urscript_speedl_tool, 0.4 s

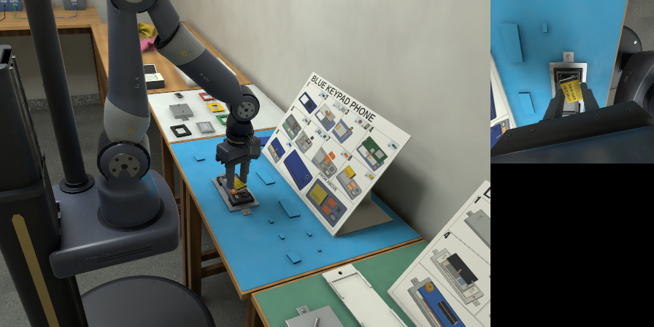R 16 594 820, 0 100 -1, -76 -1 -65, 34. Base. Camera 1460, 4 55 84, 100 -7 0

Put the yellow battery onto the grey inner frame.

speedl(in_tool([-0.112, -0.051, 0.054, 0.02, 0.01, 0.66]), a=5)
rq_move(179)
set_base([0.000, 0.000, 0.000])
